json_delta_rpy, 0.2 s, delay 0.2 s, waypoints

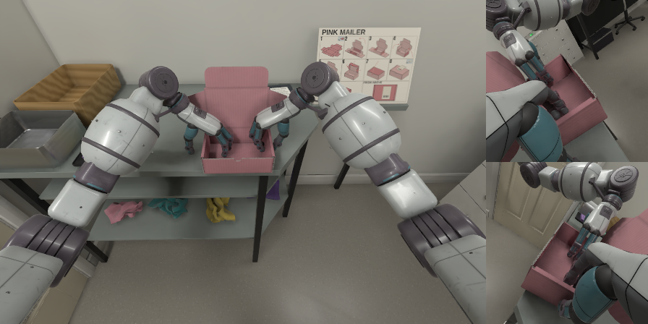R 778 -82 41, 2 4 -100, 2 100 4, 16, tips 21 39 152, 30 75 155, 5 76 154. L 772 117 25, 4 4 -100, -1 100 4, 90, tips 21 -3 153, 30 -113 154, 6 -114 154. Base. Head 0 46. Camera 227 1 527, 70 0 -72, 0 -100 0

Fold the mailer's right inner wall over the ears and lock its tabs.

{"right": {"position": {"x": 2.1, "y": -4.7, "z": -2.0}, "rotation": {"roll": 5.6, "pitch": -0.2, "yaw": 0.0}, "grip": 0.00, "thumb": {"thumb_x": 2.3, "thumb_y": 22.1, "thumb_z": -6.6}, "index": {"index_x": -0.6, "index_y": -20.2, "index_z": -7.3}, "middle": {"middle_x": 0.4, "middle_y": -10.0, "middle_z": -3.3}}, "left": {"position": {"x": 0.1, "y": 0.5, "z": -13.7}, "rotation": {"roll": 2.7, "pitch": 0.3, "yaw": 0.2}, "grip": 0.78, "thumb": {"thumb_x": 0.2, "thumb_y": 0.7, "thumb_z": 0.0}, "index": {"index_x": 0.1, "index_y": -4.0, "index_z": 0.6}, "middle": {"middle_x": -1.0, "middle_y": 0.0, "middle_z": 1.0}}, "base": {"forward": -0.1, "left": -0.6, "turn_left": 0.0}, "head": {"pan": 0.1, "tilt": -0.1}}
